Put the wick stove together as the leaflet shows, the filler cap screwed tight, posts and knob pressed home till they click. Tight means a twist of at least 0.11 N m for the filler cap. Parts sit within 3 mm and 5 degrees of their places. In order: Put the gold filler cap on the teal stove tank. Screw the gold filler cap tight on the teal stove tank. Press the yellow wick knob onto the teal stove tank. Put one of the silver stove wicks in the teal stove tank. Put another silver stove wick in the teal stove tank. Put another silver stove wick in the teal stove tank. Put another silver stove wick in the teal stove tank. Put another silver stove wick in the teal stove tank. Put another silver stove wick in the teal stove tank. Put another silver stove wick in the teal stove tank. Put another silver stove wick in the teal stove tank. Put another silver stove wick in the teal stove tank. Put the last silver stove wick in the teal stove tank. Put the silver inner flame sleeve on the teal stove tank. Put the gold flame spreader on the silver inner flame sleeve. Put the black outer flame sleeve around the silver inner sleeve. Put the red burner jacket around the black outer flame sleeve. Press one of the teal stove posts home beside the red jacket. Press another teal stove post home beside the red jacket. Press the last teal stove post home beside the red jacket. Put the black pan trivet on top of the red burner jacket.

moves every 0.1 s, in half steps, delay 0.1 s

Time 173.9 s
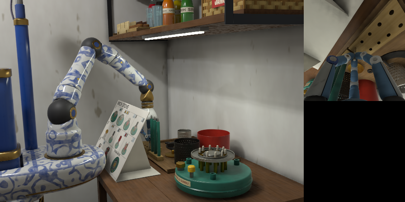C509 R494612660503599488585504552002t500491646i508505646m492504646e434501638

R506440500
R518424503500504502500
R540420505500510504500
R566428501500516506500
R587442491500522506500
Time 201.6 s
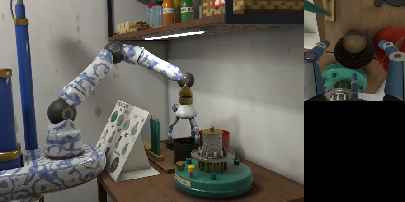C509 R536602619500600500600500501130t500426647i563536647m437536646e462507621

hold
hold
hold
R500522498
R500546500
R500554500500498500500
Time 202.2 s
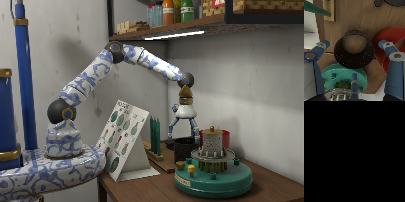C509 R536605619499600500600501501130t500426647i563536647m437536646e463508622

R500548502
R500540500
R500530500e507514511
R498516500
hold
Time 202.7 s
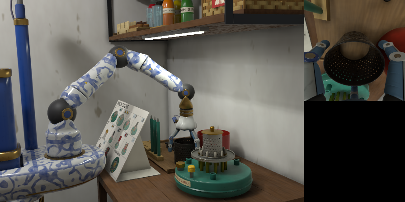C509 R536616619499600500600501502130t500426647i563536647m437536646e466512624

hold
hold
Rt500506499i497498499m505497500
hold
Rt500505500i497498500m505497500
Rt500502500i495497500m505497500
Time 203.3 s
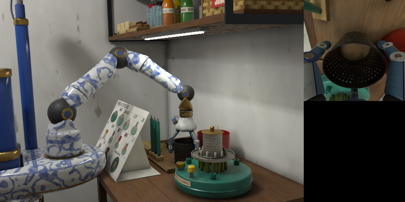C509 R536616619500600500600500502121t500432646i560535646m441534646e466512624

Rt500502500m505497500
Rt500502500i496498500m505497500
Rt500503500i495497500m505497500
Rt500503500m500500501
Rt500504500i499500500m499501500
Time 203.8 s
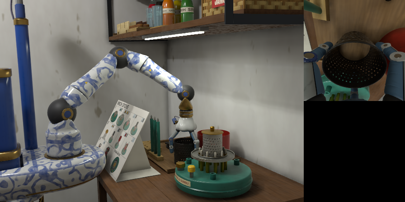C509 R536616619500600500600500502111t500435646i555531646m445531647e466512624

Rt500502501i495497501m506497501
Rt500509501i487492501m515492500
Rt500515501i478487500m523487499
R500486500t500517500i476486499m523487498
R500464498
R493440483500502498500i477487499
R483428459502502496500
